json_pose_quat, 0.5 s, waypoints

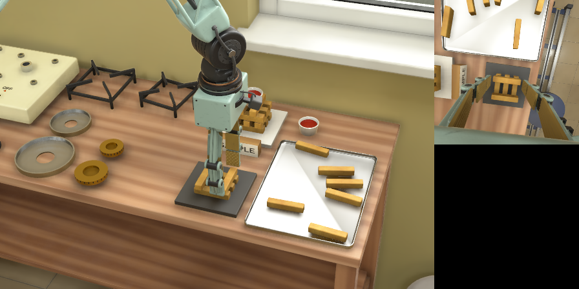R 496 558 63, 0 0 -100, 0 -100 0, 94. Base. Camera 960 -603 1131, -30 73 -62, 94 35 -4
{"arm": {"position": [0.496, 0.558, 0.063], "rotation": [0.001, -1.000, 0.001, -0.001], "gripper": 0.094}, "base": [0.000, 0.000, 0.000]}

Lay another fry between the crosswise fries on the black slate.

{"arm": {"position": [0.499, 0.558, 0.078], "rotation": [0.001, -1.000, -0.014, -0.001]}}
